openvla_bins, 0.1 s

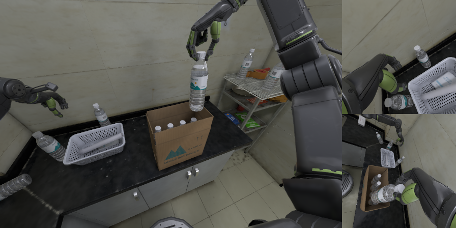R 103 -195 388, 3 76 65, -99 -8 14, 19, tips 15 30 124, 23 62 124, 6 66 125, -10 43 56, -22 42 51. L -542 -16 567, -1 71 71, 34 67 -66, 47, tips 15 -16 124, 24 -77 125, 6 -78 126, -10 -40 66, -22 -39 59. Base. Head -12 41. Camera 1444, 0 -76 -65

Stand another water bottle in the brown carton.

128 128 128 128 128 128 10 128 128 128 128 128 128 128 128 128 128 128 128 128 128 128 111 139 123 125 120 120 125 128 128 128 128 128 128 128 128 128 128 128 128 128 128 128 128 128 128 128 128
